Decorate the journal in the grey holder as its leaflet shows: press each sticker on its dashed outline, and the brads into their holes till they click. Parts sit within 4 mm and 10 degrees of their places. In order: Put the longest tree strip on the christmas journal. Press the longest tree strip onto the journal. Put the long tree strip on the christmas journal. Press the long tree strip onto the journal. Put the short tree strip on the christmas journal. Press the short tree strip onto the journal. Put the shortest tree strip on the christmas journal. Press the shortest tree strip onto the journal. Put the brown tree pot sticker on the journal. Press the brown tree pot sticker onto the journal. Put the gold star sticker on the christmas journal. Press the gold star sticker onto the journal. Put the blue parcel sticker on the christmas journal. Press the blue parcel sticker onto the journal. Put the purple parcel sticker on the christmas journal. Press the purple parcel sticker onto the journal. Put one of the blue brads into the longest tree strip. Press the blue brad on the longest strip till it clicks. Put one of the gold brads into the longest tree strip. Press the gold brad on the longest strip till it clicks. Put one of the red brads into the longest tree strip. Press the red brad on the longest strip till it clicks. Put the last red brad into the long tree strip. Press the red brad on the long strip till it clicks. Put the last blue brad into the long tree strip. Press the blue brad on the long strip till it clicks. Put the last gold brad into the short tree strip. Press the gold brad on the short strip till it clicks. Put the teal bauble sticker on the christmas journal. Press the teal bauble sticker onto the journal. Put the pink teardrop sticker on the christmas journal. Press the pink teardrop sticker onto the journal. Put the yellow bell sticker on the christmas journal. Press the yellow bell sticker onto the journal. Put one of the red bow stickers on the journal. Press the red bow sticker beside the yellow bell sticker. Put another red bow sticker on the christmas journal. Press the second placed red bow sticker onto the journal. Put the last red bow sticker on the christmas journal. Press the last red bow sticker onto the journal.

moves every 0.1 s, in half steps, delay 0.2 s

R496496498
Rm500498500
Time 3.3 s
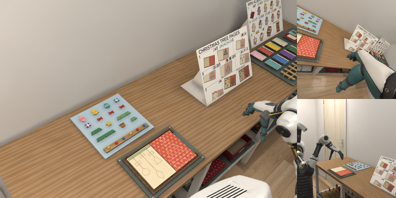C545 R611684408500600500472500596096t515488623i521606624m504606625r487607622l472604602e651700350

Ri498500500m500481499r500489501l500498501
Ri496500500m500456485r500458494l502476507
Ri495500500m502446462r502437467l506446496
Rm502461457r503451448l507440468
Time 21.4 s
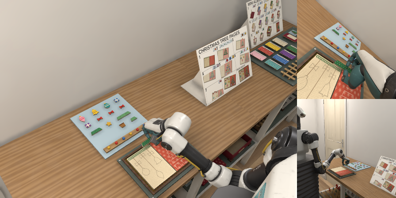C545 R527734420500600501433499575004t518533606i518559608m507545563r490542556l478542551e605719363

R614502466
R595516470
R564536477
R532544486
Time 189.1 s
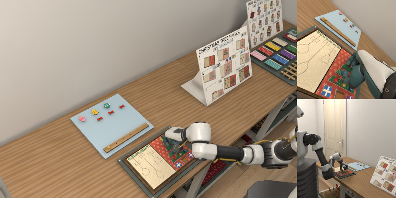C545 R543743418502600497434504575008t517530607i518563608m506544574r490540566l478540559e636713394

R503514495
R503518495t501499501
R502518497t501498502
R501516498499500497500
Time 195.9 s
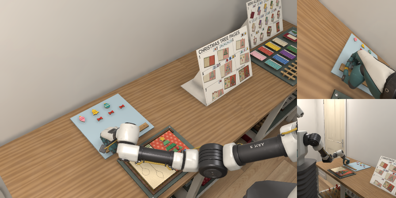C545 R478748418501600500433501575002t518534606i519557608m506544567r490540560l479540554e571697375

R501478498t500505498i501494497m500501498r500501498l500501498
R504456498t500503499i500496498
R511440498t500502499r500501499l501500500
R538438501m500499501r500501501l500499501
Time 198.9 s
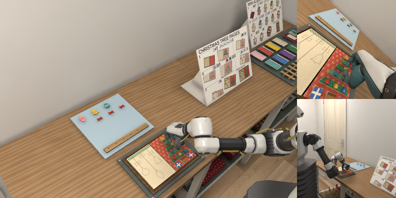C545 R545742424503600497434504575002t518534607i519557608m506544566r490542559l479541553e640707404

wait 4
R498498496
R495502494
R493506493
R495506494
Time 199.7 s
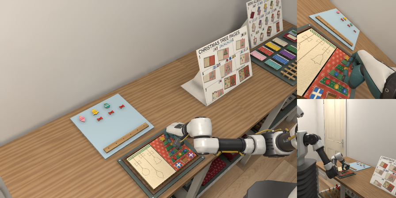C545 R545742423503600497434504575002t518534607i519557608m506544566r490542559l479541553e639708403

R498506496
R498506499
R500506500
R499506497
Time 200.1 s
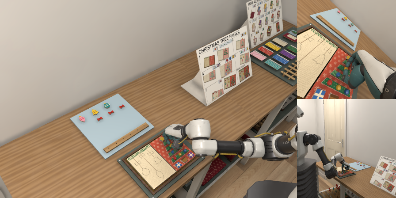C545 R544744423503600497434504575002t518534607i519557608m506544566r490542559l479541553e638709401

R499506497
R499506497
R499498497i501495497
Rt500503499r500501499
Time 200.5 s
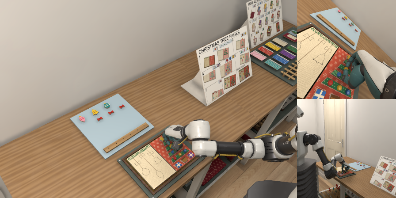C545 R544745423503600497434504575002t518533607i519557608m506544566r490542559l479541553e638710400

Rm500501499
Rl500500499
hold
hold
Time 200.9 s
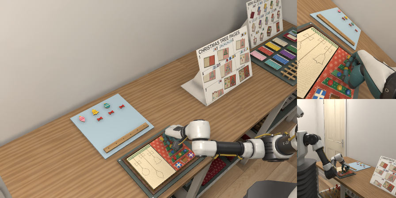C545 R544745423503600497434504575002t518534607i519557608m506544566r490542559l479541553e638710400

Rt500502499i500497498
Rt500501500i500499500
Rt500498500i500502500
R500498500t500495501i500504500
Rt500495500i500505500
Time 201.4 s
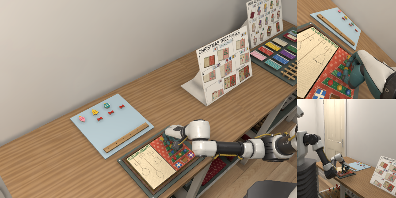C545 R544745423503600497434504575002t518534607i519557608m506545565r490542558l478541552e638710400

Rt500498500i499505500m500500502r500499502l500500502
Rt500501500m500499505r500498503l501498503
R499496497t500502500m500499506r500498504l501498503
R499492497m500500505r500498503l501498503
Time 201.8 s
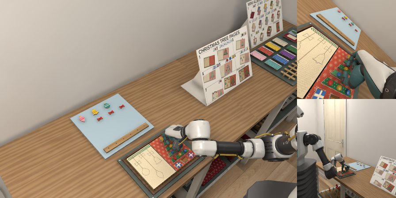C545 R544745423503600497434504575010t518529607i518563608m506545567r490542559l478540554e638709400

R498484499m500500504r500499503l500500502
R495480504m500500502r500500502l500500502
R488484514m500500502r500500502
R485494519m500500501l500500502
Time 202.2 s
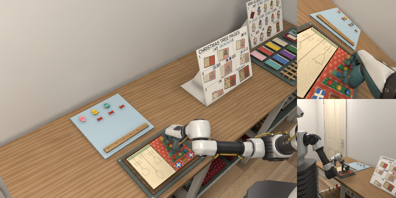C545 R544743423503600497434504575008t518530607i518564608m506544573r490539564l479538557e638709402

R489504512r500501502
R497508501r500501501l500501501
R502510494
R503512495
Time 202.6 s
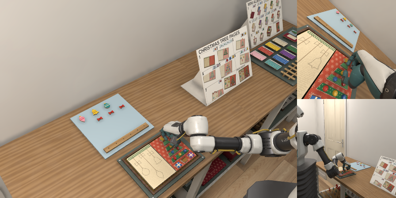C545 R542743426503600497434504575008t518531607i518564608m506544574r490540565l478538559e636708404

R503516495
R503518495t501498502
Rt501497503
Rt501496504
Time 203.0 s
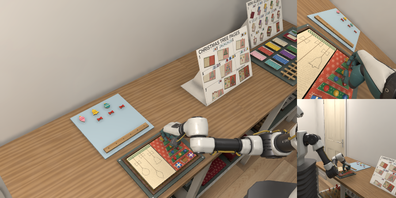C545 R542744425503600497434504575006t517533604i518564608m506544574r490540566l478539559e637708403

R501514498t501495504
Rt502495505
Rt502494505
R500508500
R497502501t502490506i500504500
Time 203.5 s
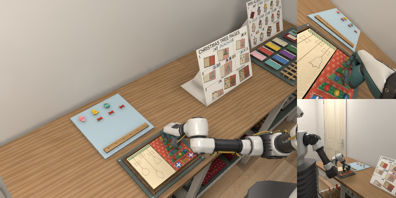C545 R542744425502600497434504575007t517532603i518564608m506544574r490540566l478539559e637708403

R499488497t499480505i498512499
R504470493t499480504
R504456493t498483502
R503448495t500500498i500502500
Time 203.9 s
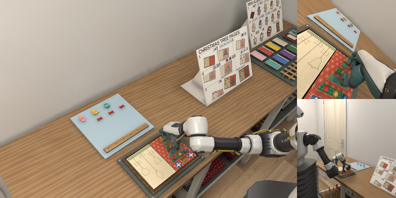C545 R542742425503600497434505575029t517515609i516574607m506544574r490540566l478539559e637707405

R501456496t500506497
R499470497
R498484499t500504499
hold
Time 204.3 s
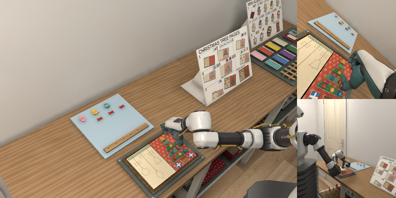C545 R543734425503600497434504575029t516515607i516576607m506544574r490540566l478539559e636705409

hold
hold
B501499503
B504497513
R498498499 B509494529
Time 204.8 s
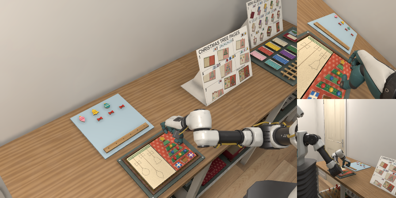C545 R543733425503600497434504575027t516518607i516576607m506544574r490540566l478539559e636704410

R496500499500500500500 B514490544
B518488556
B521486564
B522486566
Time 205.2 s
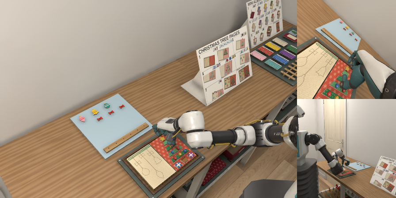C545 R531733420503600497428504569027t516518607i516576607m506544574r490540566l478539559e625704413

B520487563
B517489556
B513491543
B509494526
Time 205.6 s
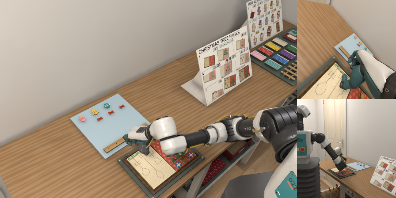C545 R503734407504600498416504554027t516518607i516576607m506544574r490540566l478539559e598704417

B504497511
hold
hold
R502496499
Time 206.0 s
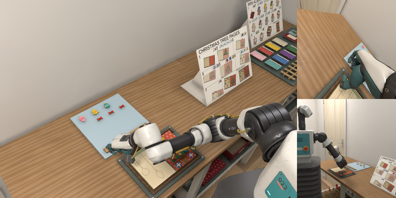C545 R491733398504600498412504547027t516518607i516576607m506544574r490540566l478539559e585704417

hold
hold
hold
hold
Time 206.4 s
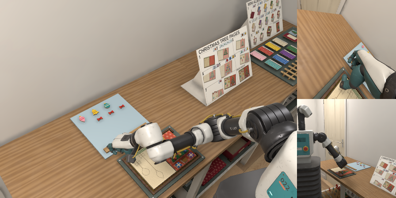C545 R492733398504600498412504547027t516518607i516576607m506544574r490540566l478539559e585704417

hold
R495496503
R488498514500502500500
R475498530500504500500
R466498546500508500500
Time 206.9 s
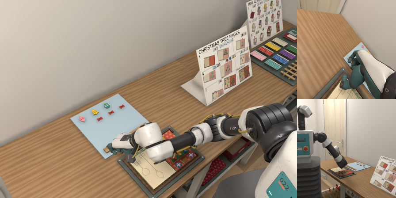C545 R491733399504600498412504547027t516518607i516576607m506544574r490540566l478539559e584702419

R454496567501510502500
R448496583501512502500
R448496593501512502500
R451496598501512502500
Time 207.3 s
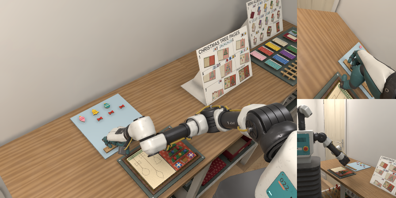C545 R484733410503600498414504552027t516518607i516576607m506544574r490540566l478539559e578694427

R458496600502512503500
R463496601502514503500
R469496605502514503500
R476496605501514502500
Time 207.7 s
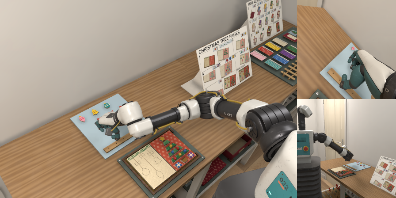C545 R474733430503600498419503559027t516518607i516576607m506544574r490540566l478539559e573684434

R482494607501512502500
R490496607502512503500
R497496607504512502500
R501496607504514502500
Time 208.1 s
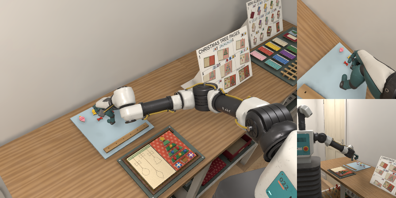C545 R469733452502600498425502566027t516518607i516576607m506544574r490540566l478539559e569678437

R507498607501514502500
R511506602501512502500
R512524577501508502500
R511542544503506500500
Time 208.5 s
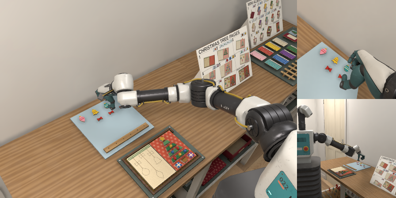C545 R469734474501600499431501572027t516518607i516576607m506544574r490540566l478539559e565676436

R506540515
R503526500
R502512496
hold
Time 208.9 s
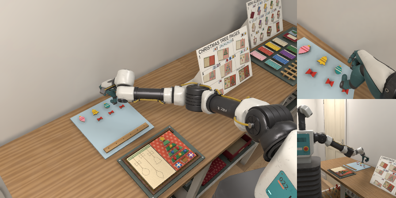C545 R471741483500600500434501575027t516518607i516576607m506544574r490540566l478539559e561681431

hold
hold
hold
hold
R505494497
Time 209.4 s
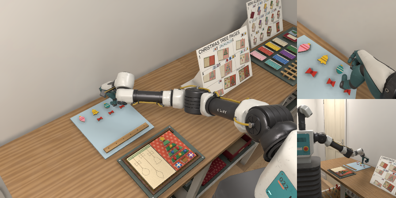C545 R471742483500600500434500575027t516518607i516576607m506544574r490540566l478539559e561681431

hold
hold
hold
hold
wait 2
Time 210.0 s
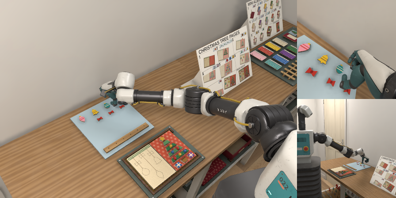C545 R471742483500600500434500575027t516518607i516576607m506544574r490540566l478539559e561681431

R497508492
R491520487
R491528487
R494524492
R498520494
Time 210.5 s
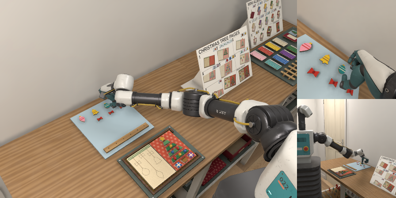C545 R470745481500600500434500575027t516518607i516576607m506544574r490540566l478539559e560683429

R502514496
R504506495
hold
Rt500505500i500495500
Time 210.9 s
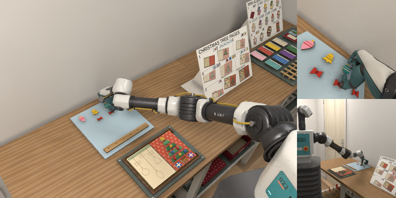C545 R469750481500600500434500575027t516518607i516576607m506544574r490540566l478539559e556686425

R503500498
Ri500495500
Ri500495500
Ri501495500
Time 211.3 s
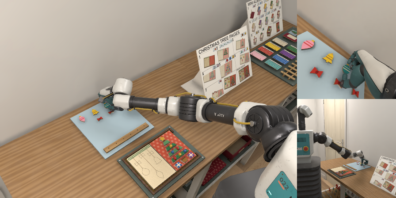C545 R469750481500600500434500575021t516522606i517571607m506544574r490540566l478539559e556686425

Rt501502500i500500501
Rt501504500i500501500
Rt500501500i500499500
Rt500502499i500495498m500500499r500500499l501500499
Rt500503499i501494498m500500497r500500497l501500498
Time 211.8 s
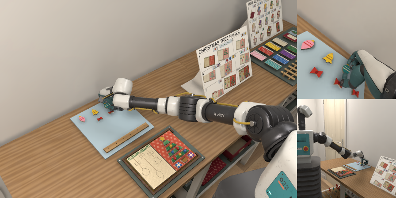C545 R469750481500600500434500575019t517523607i517570608m506544574r490540566l478539559e556686425

Rt500504499l501500497
Rm500500497r500500497
Rm500500497r500500497l500500498
Rm500500497l500501498
hold
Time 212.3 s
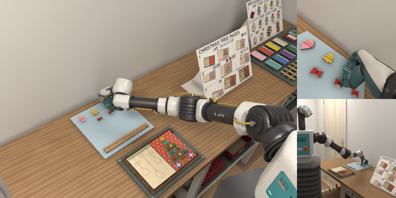C545 R469750481500600500434500575018t517523607i517569608m506544571r490540562l479539556e556686425

Rm500500498r500501499
R503494498
R503486498
R503468498
R503446498
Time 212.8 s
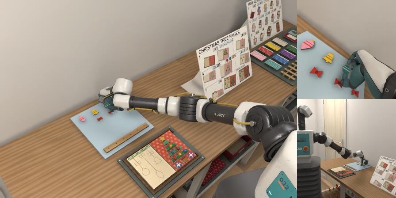C545 R469749481500600500434500575018t517523607i517569608m506544567r490541560l479540555e556685425

R505430479t500504498i501494498m500500499r499501498l500500499
R511426449
R518444417t500506498i501492498m500501498r500501498l500501498
R523470396
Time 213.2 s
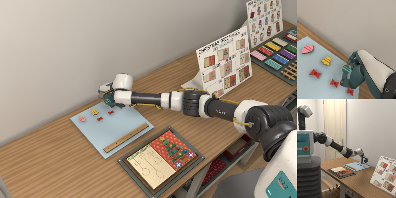C545 R469739479500600500434500575018t517523607i517568608m506544566r490542559l479540554e564680433

R527488386i501492497m500501498r500501498l500501498
R532496385
R536498387
R541498391
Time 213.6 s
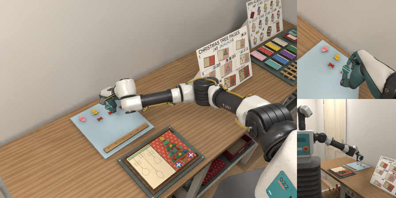C545 R474734459500600501434499575018t517523607i517568608m506545564r490543557l478542552e572674440

R545498393
R549496395
R553498397
R558498398
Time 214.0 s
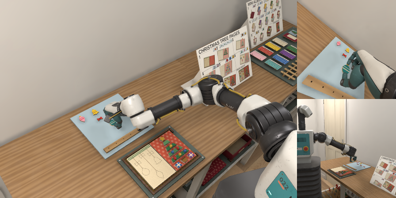C545 R481734440500600501434499575018t517523607i517568608m506545564r490543557l478542551e576675440

R560498402
R564498404
R570498407
R572498411500502500500
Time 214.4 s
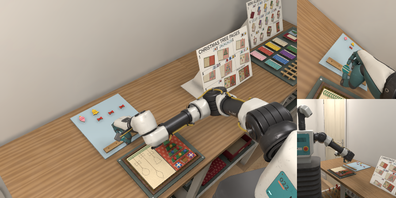C545 R493734418500600500434499575018t517523607i517568608m506545564r490543557l478542551e586692430

R576502413
R580506415
R568518430
R549536451
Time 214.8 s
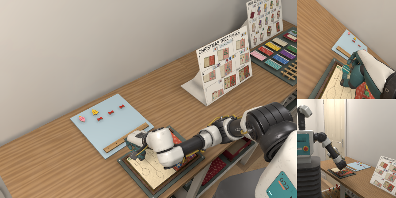C545 R506734402499600500434499575018t517523607i517568608m506545564r490543557l478542551e595707413

R528544473
R510536490
R500522497
R499510498
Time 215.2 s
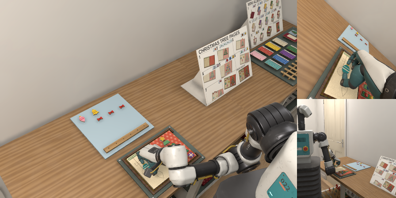C545 R518741392500600500434500575018t517523607i517568608m506545564r490543557l478542551e609716390

hold
hold
hold
hold
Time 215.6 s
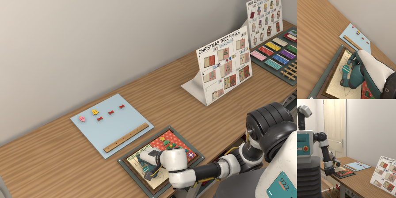C545 R517743392500600500434500575018t517523607i517568608m506545564r490543557l478542551e610716390

hold
hold
R496500498
hold
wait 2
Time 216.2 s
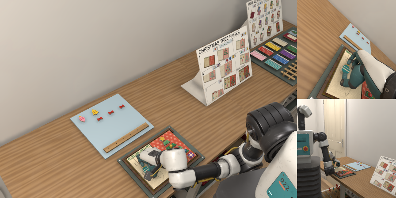C545 R517744392500600500434500575018t517523607i517568608m506545564r490543557l478542551e610716390

R499504498500496500500
R500510500500494500500
R502514499
R500510497t499505498i501494498m500500499r500500499
R499506496t500502499i501498499
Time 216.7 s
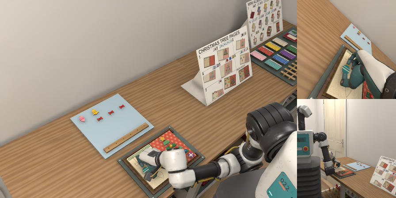C545 R517745392500600500432500574018t517523607i517568608m506545564r490543557l478542551e611715391

Rt500499500i500501500m500500501r500500501
Rt500496501i500503500m500500501r500500501
R499502498t499494501i499504500
hold
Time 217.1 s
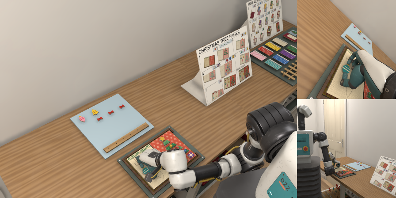C545 R517746392500600500432500574018t517524606i517569608m506545563r490543556l478542551e611715391

Rt500499500i500503500m500499502r500499502l500499501
Ri500502500m500499504l500500502
R499496498t501501499m500499505r500500503l500500503
R497488500t500501499i500500499m500500506r500500504l500499503
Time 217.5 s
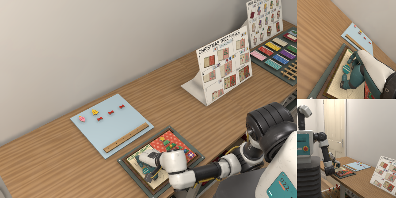C545 R517747392500600500432500574026t516519607i517574608m506544565r490542558l478541552e611715391

R492482503m500500505r500500504
R480484517m500500504r500500502l501498504
R471492528r500500502
R477504523r500500502
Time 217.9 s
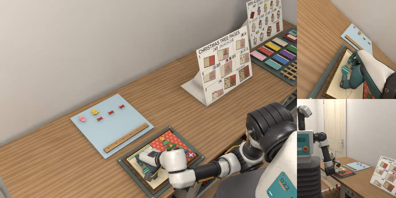C545 R516745393500600500432500574025t516519607i517574607m506544572r490542563l478540555e609715394

R491512509l500500502
R499510498r500499501
Rr500499501
hold
